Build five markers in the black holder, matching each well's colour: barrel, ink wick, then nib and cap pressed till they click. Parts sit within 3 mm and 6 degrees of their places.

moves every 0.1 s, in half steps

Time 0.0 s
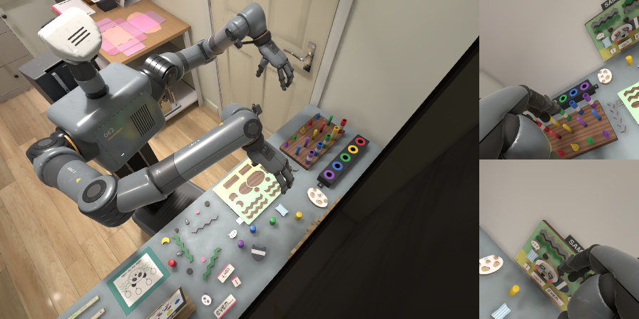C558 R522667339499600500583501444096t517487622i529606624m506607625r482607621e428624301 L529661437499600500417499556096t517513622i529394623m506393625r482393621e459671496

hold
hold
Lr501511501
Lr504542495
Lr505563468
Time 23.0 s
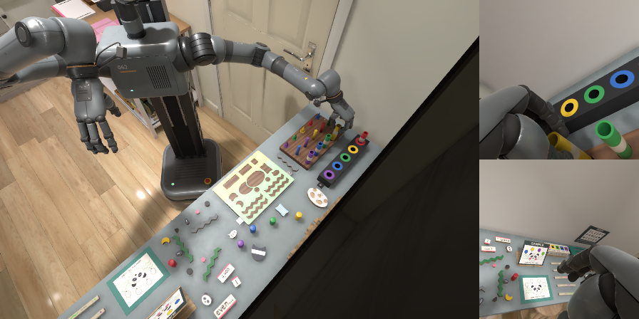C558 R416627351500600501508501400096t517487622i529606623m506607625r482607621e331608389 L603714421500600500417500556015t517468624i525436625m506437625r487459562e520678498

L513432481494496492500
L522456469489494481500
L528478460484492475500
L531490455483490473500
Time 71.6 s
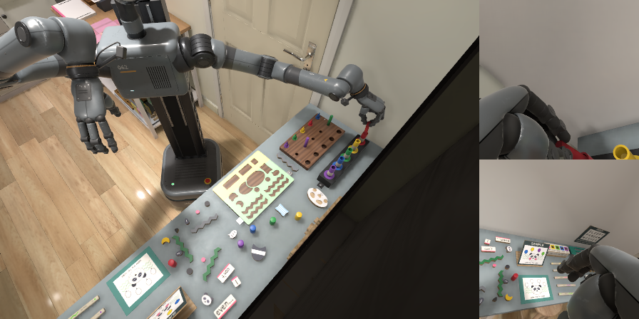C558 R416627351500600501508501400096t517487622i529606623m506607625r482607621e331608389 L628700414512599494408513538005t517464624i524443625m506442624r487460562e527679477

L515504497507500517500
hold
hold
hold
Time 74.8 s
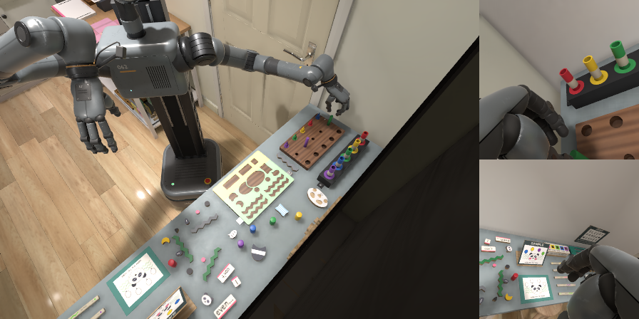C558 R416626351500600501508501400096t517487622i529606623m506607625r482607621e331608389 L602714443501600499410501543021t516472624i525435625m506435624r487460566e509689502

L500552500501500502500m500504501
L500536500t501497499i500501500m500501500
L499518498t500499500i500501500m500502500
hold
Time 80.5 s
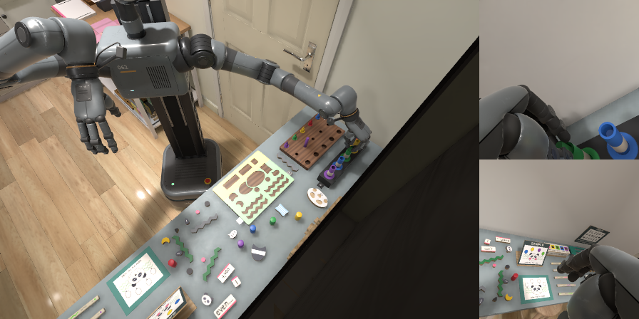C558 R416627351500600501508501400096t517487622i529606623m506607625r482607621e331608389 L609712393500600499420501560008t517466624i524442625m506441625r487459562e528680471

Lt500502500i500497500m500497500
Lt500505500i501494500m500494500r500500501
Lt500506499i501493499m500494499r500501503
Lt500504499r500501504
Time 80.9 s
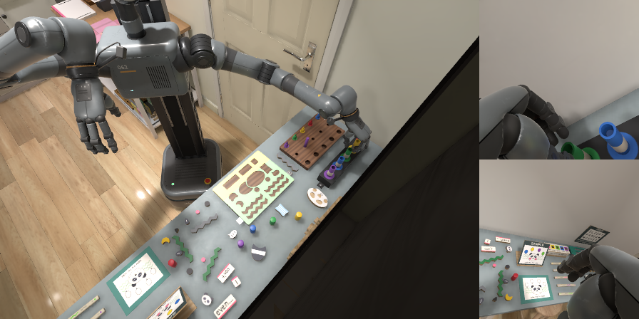C558 R416627351500600501508501400096t517487622i529606623m506607625r482607621e331608389 L609712393500600499420501560019t516471624i525435625m506435625r487460564e528680471

L498496501i500498500
L494482502r500500502
L480472510500502500500
L450478524500510500500
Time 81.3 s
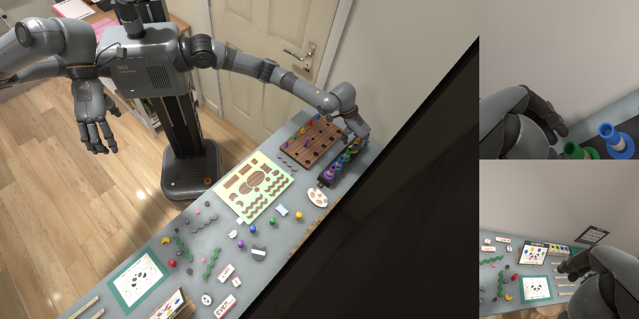C558 R416627351500600501508501400096t517487622i529606623m506607625r482607621e331608389 L606708394501600499421501561021t516472623i525434625m506434624r487460566e528680473

L423490536501516502500
L411496545501518502500
L407500545501518502500e460522578
L404502545501518502500
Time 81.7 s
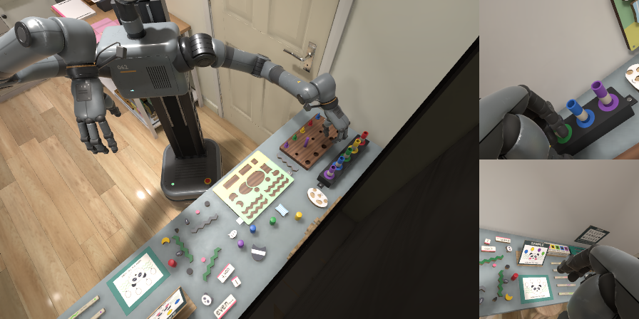C558 R416627351500600501508501400096t517487622i529606623m506607625r482607621e331608389 L587707404501600499429501571021t516472623i525434625m506434624r487460566e520685488

L407506545501518502500
L416514541501516502500
L434528531501514502500
L463548517
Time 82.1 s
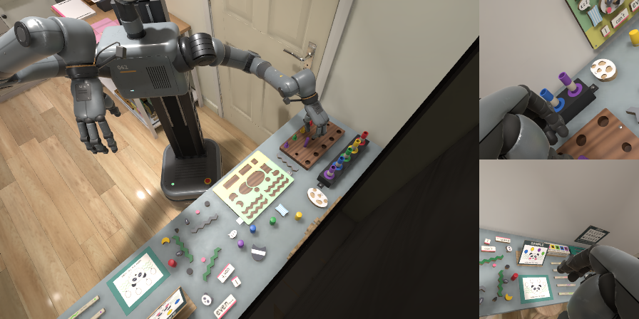C558 R416626351500600501508501400096t517487622i529606623m506607625r482607621e331608389 L571711412501600499437501578021t516472623i525434625m506434624r487460566e510689501

L486560505t500496500i500505500m500504500
L497554500t500495500m500505500
L500540500t500499500i500501500m500500501
Lt501496499i500503499m500501499r500500499
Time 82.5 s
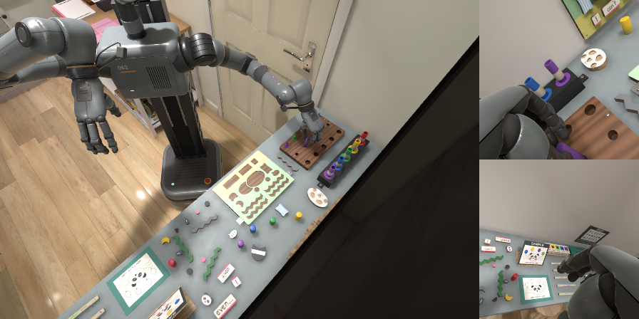C558 R416627351500600501508501400096t517487622i529606623m506607625r482607621e331608389 L570721412500600500437500578015t516469623i525438625m506437625r487460566e506693502

L498504501t500501500i500501500m500501500r500500501
Lt501497499i500503499m500503499r500500499
Lr500499498
Lt500499500i500503500m500502500r500500501
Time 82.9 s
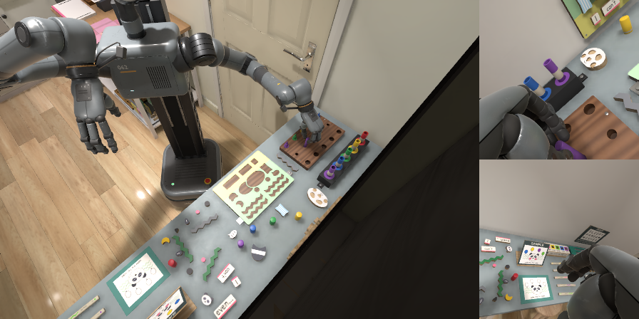C558 R416627351500600501508501400096t517487622i529606623m506607625r482607621e331608389 L570721412500600500437500578010t517466623i525441624m506439624r487459565e505693502

Lt500498501i500503501m500504501
L502500499503500500500
Lt500499501i500505500m500505500
Lt500502500i500501500m500506500
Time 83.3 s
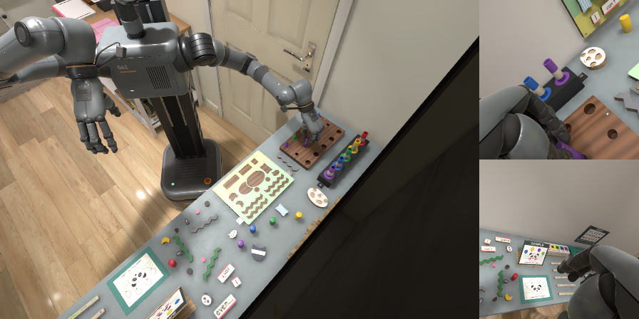C558 R416627351500600501508501400096t517487622i529606623m506607625r482607621e331608389 L570721412500600501437499578007t517467624i524444625m506444625r487460567e506692502

L500500500t500496499i500502499m500502499r500500499
L500496500t500493498i500502499r500500497
L500482500i500503499
L500462497m500502499r500500497
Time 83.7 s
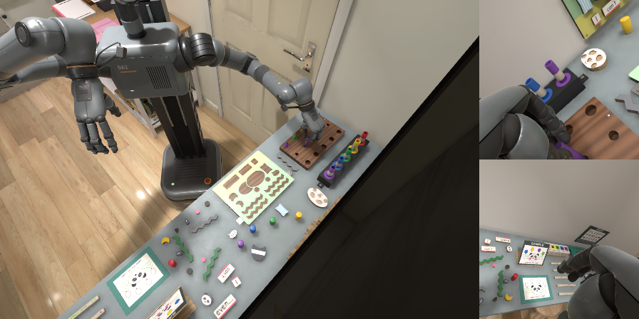C558 R416627351500600501508501400096t517487622i529606623m506607625r482607621e331608389 L571719412500600501437499578005t517466624i524444625m506443625r487460564e507692502

L501436492t501495499r500500498
L506422478496500498500
L518430453489498491500r500499498
L525446432483496487500
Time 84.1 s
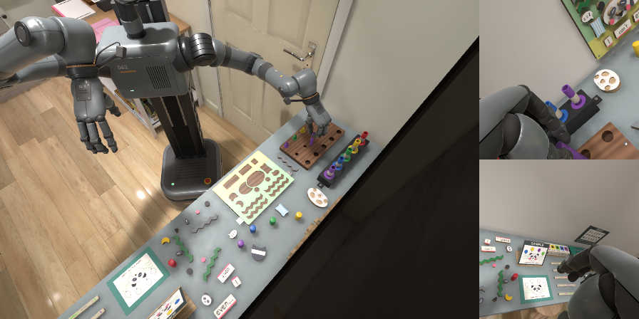C558 R416626351500600501508501400096t517487622i529606623m506607625r482607621e331608389 L573704404504600495437506577005t517466624i524444625m506443625r487459562e512689498

L530456422482496486500e530496453
L532458418483498483500
L532458418483498483500
L528462423482496486500
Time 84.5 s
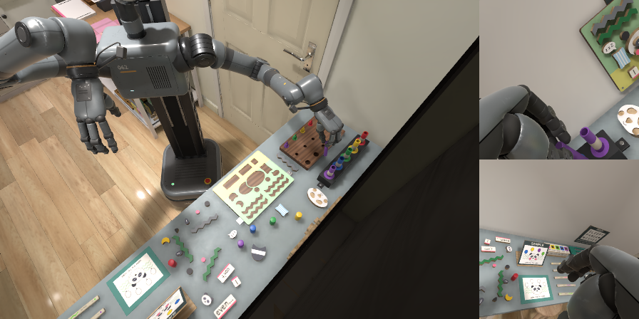C558 R416627351500600501508501400096t517487622i529606623m506607625r482607621e331608389 L581695386515597483437523574005t517466624i524444625m506443625r487459561e519688487

L523472434483496487500
L518488450487498489500
L510510470493498493500
L505522486
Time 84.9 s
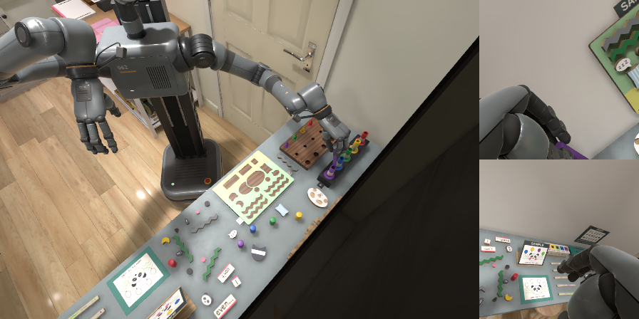C558 R416627351500600501508501400096t517487622i529606623m506607625r482607621e331608389 L584694376521595477437532571005t517466624i524444625m506443625r487459561e521689479

L502514496
hold
hold
L502508499501502502500
L503514498501502504500
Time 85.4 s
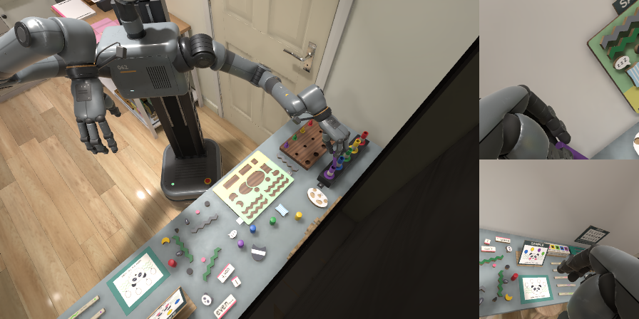C558 R416627351500600501508501400096t517487622i529606623m506607625r482607621e331608389 L584695376522595477437532571005t517466624i524444625m506443625r487459561e520690478

L502512499501500504500
L498508501
L498506504
L496504505501500502500
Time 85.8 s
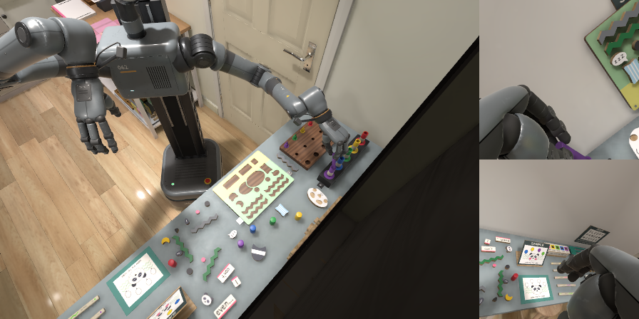C558 R416627351500600501508501400096t517487622i529606623m506607625r482607621e331608389 L585698376519595477436530571005t517466624i524444625m506443625r487459561e520691478

L503504498507500507500
L511506487517500513500
L518510480523500518500
L518512480522500521500
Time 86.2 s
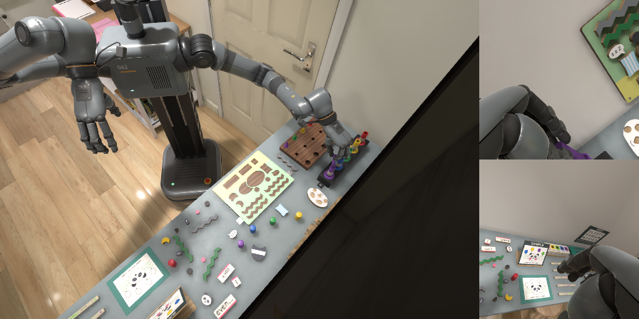C558 R416627351500600501508501400096t517487622i529606623m506607625r482607621e331608389 L586700374510599487435516574005t517466624i524444625m506443625r487459561e525685473

L512506489515500514500
hold
hold
hold
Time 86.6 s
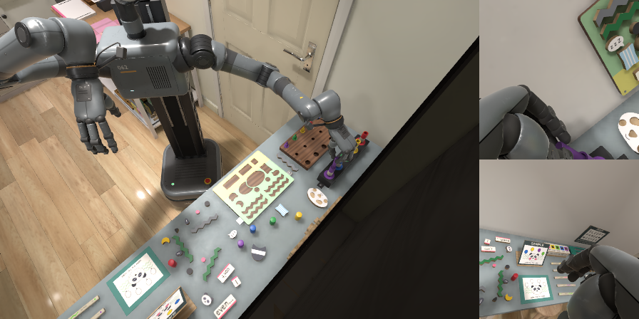C558 R416627351500600501508501400096t517487622i529606623m506607625r482607621e331608389 L587701373504600494434507575005t517466624i524444625m506443625r487459561e527682469

L500500500
hold
hold
L499500498
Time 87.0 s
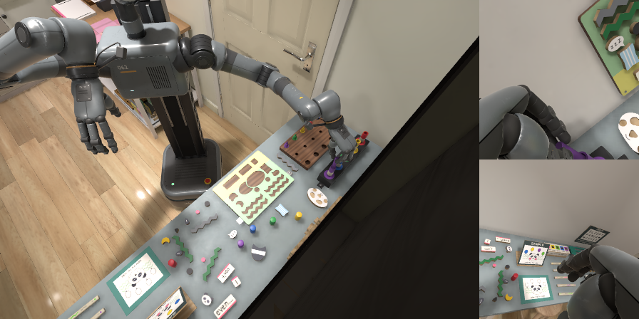C558 R416627351500600501508501400096t517487622i529606623m506607625r482607621e331608389 L587701373504600494434507575005t517466624i524444625m506443625r487459561e527682469

hold
hold
hold
L505512494507500507500
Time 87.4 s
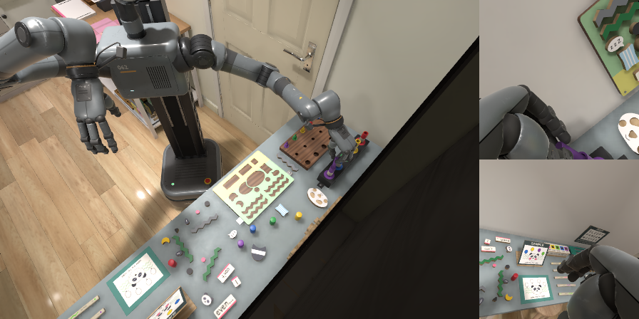C558 R416627351500600501508501400096t517487622i529606623m506607625r482607621e331608389 L587701373504600495434507575005t517466624i524444625m506443625r487459561e527682468

L510524490514500512500
L508532494510498510500
L503536498
L500532500500500500500
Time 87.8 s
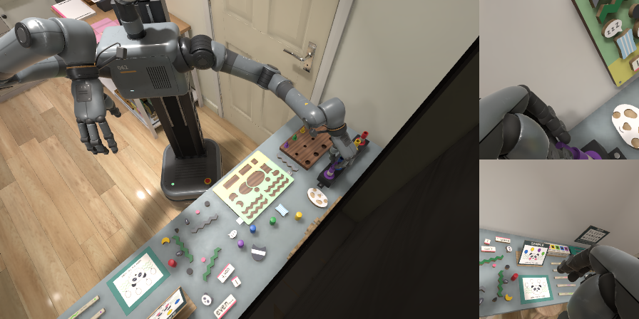C558 R416627351500600501508501400096t517487622i529606623m506607625r482607621e331608389 L588709371498600500433498574005t517466624i524444625m506443625r487459561e528681464

L498524501t501496499i500502500m500502499
L498516501t500499500i500501500m500501500
L500508500t500501500i500499500m500499500
Lt500501500m500498500
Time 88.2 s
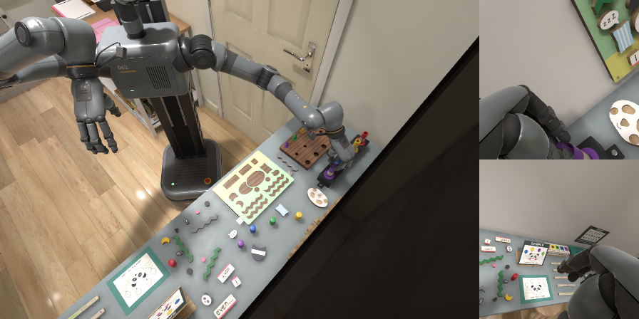C558 R416627351500600501508501400096t517487622i529606623m506607625r482607621e331608389 L588712372498600500433498575007t517467624i524443625m506443625r487459561e527682464

Lt500502500i500498500m500498500
Lt500503500i500497500m500497500
Lt500505500i501493500m500494500r500500501
Li501492500m500493500r500501503
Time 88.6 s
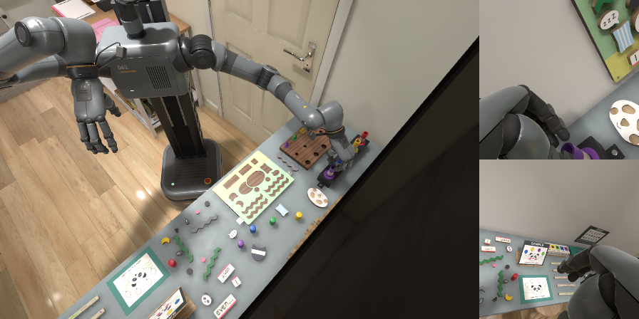C558 R416627351500600501508501400096t517487622i529606623m506607625r482607621e331608389 L588712372498600500433498575014t517470624i525440625m506439625r487459561e527682464

Li501495500r500501504
L500498500m500498500
Lr500500502
L498498501
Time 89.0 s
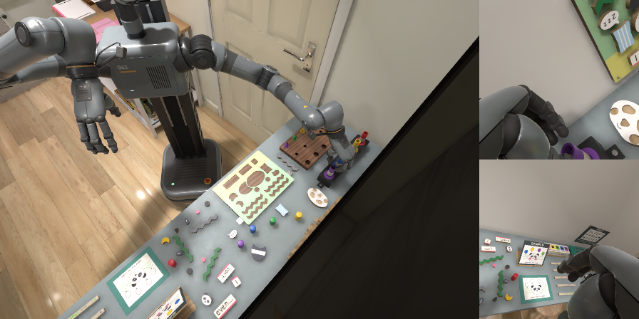C558 R416627351500600501508501400096t517487622i529606623m506607625r482607621e331608389 L588711372498600500433498575021t517472624i525435625m506434625r487460566e527682464

Lr500500501
hold
hold
L495484504t500501500i500498500m500499500
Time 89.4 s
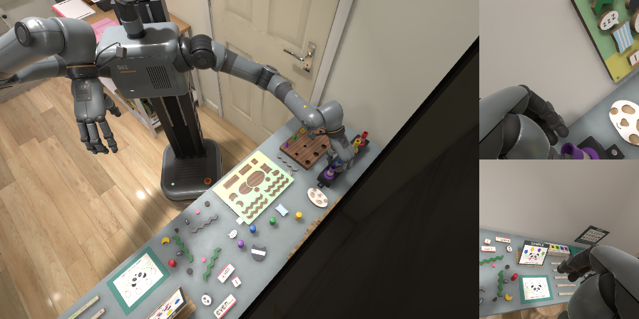C558 R416627351500600501508501400096t517487622i529606623m506607625r482607621e331608389 L588711372498600500433498575021t517472624i525435625m506434625r487460566e527682465

L485472513500502500500
L461478538500508500500e493504552
L438496565500512500500e480516581
L426504578500514500500
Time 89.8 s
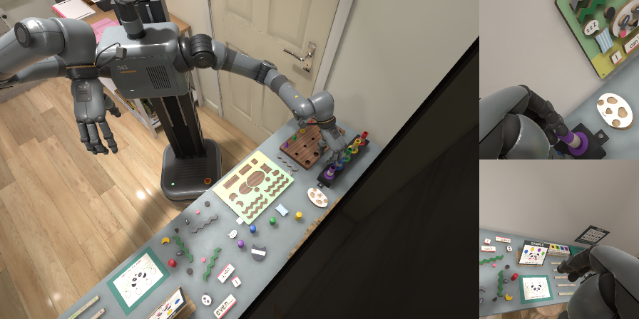C558 R416627351500600501508501400096t517487622i529606623m506607625r482607621e331608389 L579708382499600500438499578024t517473624i525433625m506433625r487460566e525683475

L423508581500514500500
L422512579502514499500
L423514578502516499500
L423514581501516502500
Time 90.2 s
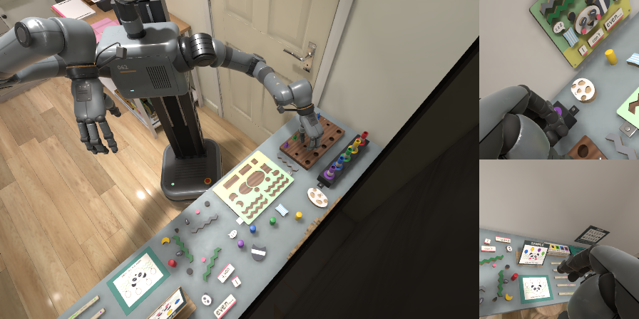C558 R416627351500600501508501400096t517487622i529606623m506607625r482607621e331608389 L562710399500600500447500585024t517473624i525433625m506433625r487460566e515689494

L424516580501514502500
L435530570500512500500
L450550554500510500500
L472572530501506502500
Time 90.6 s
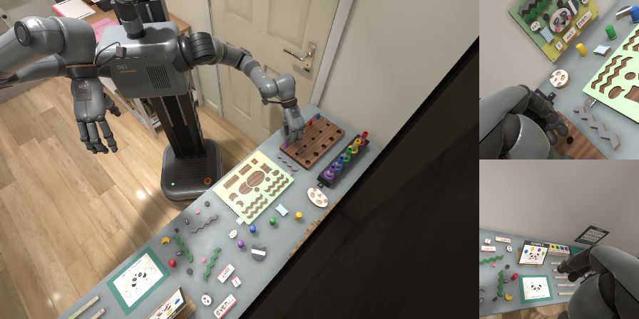C558 R416626351500600501508501400096t517487622i529606623m506607625r482607621e331608389 L550716412501600499453501588024t517473624i525433625m506433625r487460566e500691509

L491582509t500496500i500505500m500504500
L500572500t500495499i500503499m500503499
L500552500t501491498i500505498m500505498r500500498
L498526501t500498500i500501500m500502500r500500501
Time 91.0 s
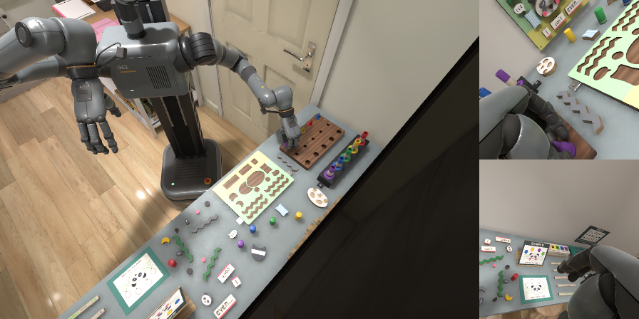C558 R416627351500600501508501400096t517487622i529606623m506607625r482607621e331608389 L549731413500600500454500589013t517467623i525438624m506438624r487460565e494695510

Lr500500501
L499502498t500502501i500500501
Lt500501500
hold
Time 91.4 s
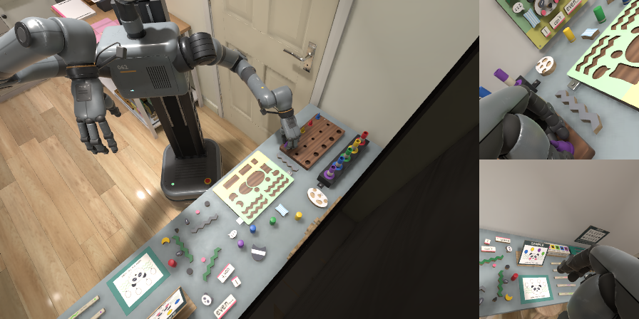C558 R416627351500600501508501400096t517487622i529606623m506607625r482607621e331608389 L549732413500600500454500589015t517469624i525437625m506438625r487460567e494695510

hold
hold
L500496500t500495500i499506500m500506500
hold
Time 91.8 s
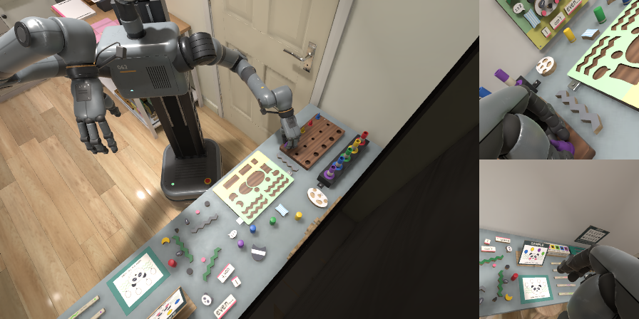C558 R416627351500600501508501400096t517487622i529606623m506607625r482607621e331608389 L549731413500600500454500589010t517467624i525440625m506440625r487460567e494695510

L502496499t500495500i499507499m500506499
L500498500t500497499i500502499m500502499
Lt501493498i500503499m500503498r500500498
L501498502t501490497i500504499m500504498r500500497
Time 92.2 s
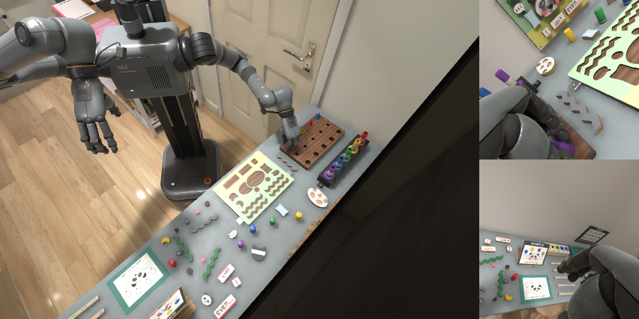C558 R416627351500600501508501400096t517487622i529606623m506607625r482607621e331608389 L549731413500600500454500589008t517467624i524442625m506442625r487460566e494695510

L500484500r500500497
L503468498i500505498m500505498r500500497
L520452480502496499500r500500497
L538444460499494498500
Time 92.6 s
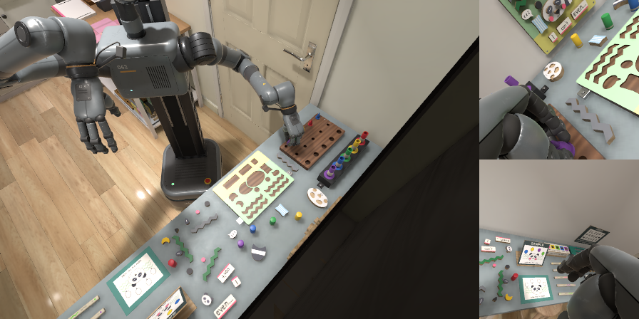C558 R416626351500600501508501400096t517487622i529606623m506607625r482607621e331608389 L551725411500600500453500588008t517467624i524442625m506442625r487460562e498694509

L552448442499490498500r500500497
L560456437499488498500
L565460433499488498500
L565462433499488498500r500499498
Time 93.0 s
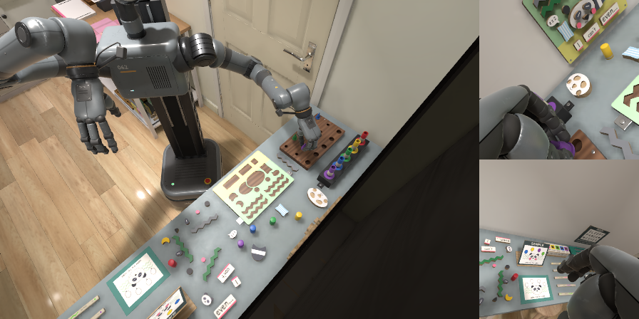C558 R416627351500600501508501400096t517487622i529606623m506607625r482607621e331608389 L565714396501600499446501584008t517467624i524442625m506442625r487460559e511692495

L562462433499488498500
L563462434498486497500
L565462433499486496500r500499499
L563462434499488496500
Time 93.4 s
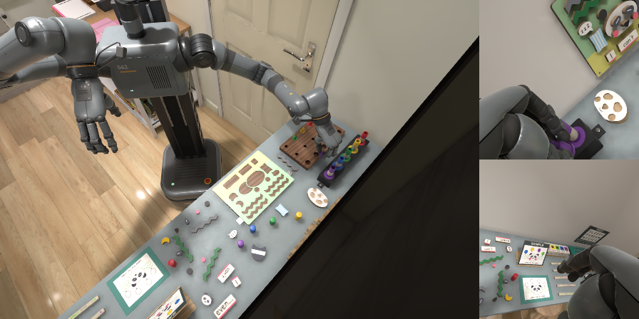C558 R416627351500600501508501400096t517487622i529606623m506607625r482607621e331608389 L579706381502600500438502578008t517467624i524442625m506442625r487458557e522687478

L557472442498490497500
L546484454499490498500
L529504472499494498500
L514520485
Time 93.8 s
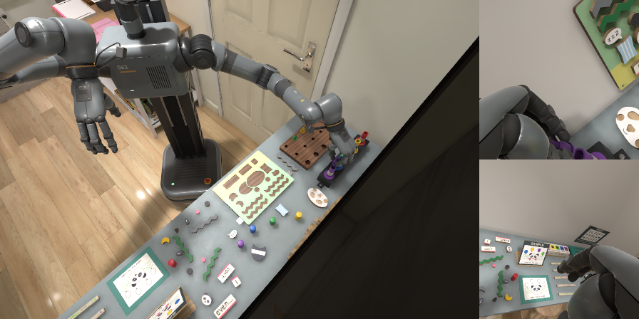C558 R416627351500600501508501400096t517487622i529606623m506607625r482607621e331608389 L588704372503600499434502575008t517467624i524442625m506442625r487458557e527682466

L504520495
L500508500
hold
hold
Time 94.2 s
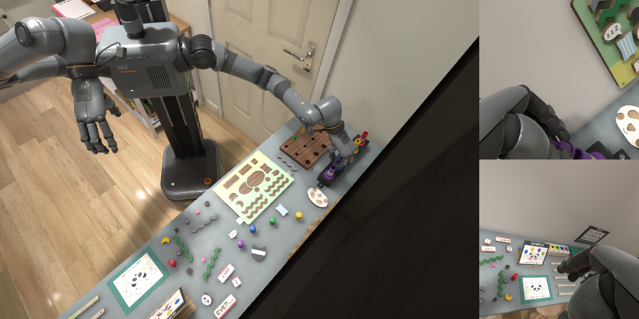C558 R416627351500600501508501400096t517487622i529606623m506607625r482607621e331608389 L588706372503600499434503575008t517467624i524442625m506442625r487458557e527683465

L502508499500500503500t501489497i500505499r500499499
L503518498501500504500t502484495i499508498m500507497r500499500
L502522499t502483494m500508496
L500522500i499509496
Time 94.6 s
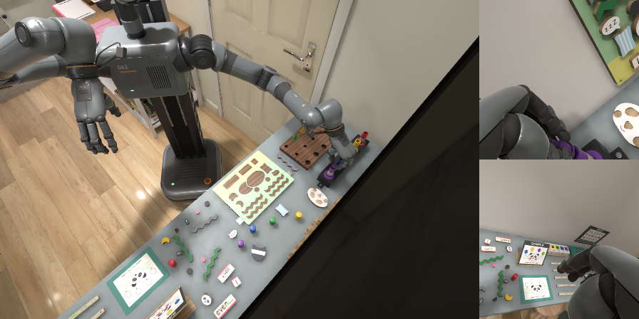C558 R416627351500600501508501400096t517487622i529606623m506607625r482607621e331608389 L588710372501600499434501575006t517465623i524442625m506442625r486457557e527683465

L500528500r500500499e497504507
L500534500
L500538503
L501544502
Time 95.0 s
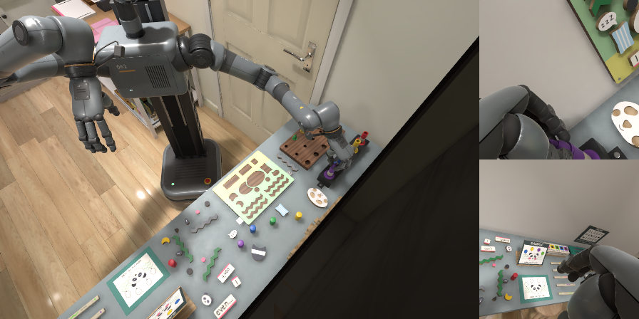C558 R415626351500600501508501400096t517487622i529606623m506607625r482607621e331608389 L588712372503600498434503575006t517465623i524443624m506443624r486457556e526684465

L504546502
L504540502
L504526502
L504508502
